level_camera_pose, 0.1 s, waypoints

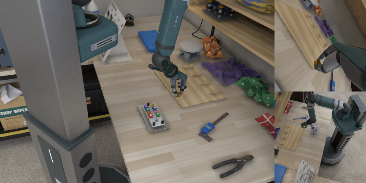R 210 686 926, 9 99 -14, 83 0 56, 7, tips 15 31 124, 16 61 126, 6 45 63. Base. Camera 761, 1 59 81, 100 -2 0
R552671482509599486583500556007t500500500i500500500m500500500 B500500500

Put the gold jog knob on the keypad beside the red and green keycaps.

R539671464508599485589500545000t502516495i502485494m500499501
